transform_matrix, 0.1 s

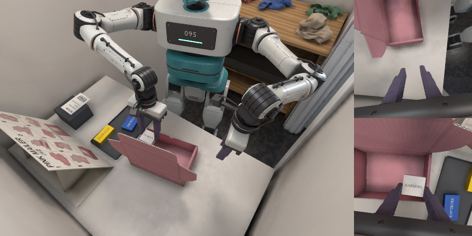R 506 -58 117, 13 -3 -99, -17 -99 0, 54. L 541 221 201, -2 -17 -98, -100 10 0, 36. Base. Camera 881 198 800, -56 -21 -80, -31 95 -3
right matrix: 0.976 -0.171 0.134 0.506 -0.169 -0.985 -0.026 -0.058 0.136 0.003 -0.991 0.117; gripper: 0.054
left matrix: -0.095 -0.995 -0.017 0.541 -0.980 0.097 -0.175 0.221 0.175 0.000 -0.984 0.201; gripper: 0.036
base: 0.000 0.000 0.000

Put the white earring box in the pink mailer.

right matrix: 0.984 -0.119 0.135 0.505 -0.118 -0.993 -0.019 -0.009 0.136 0.003 -0.991 0.114; gripper: 0.052
left matrix: -0.095 -0.995 -0.017 0.541 -0.980 0.097 -0.176 0.221 0.176 0.000 -0.984 0.201
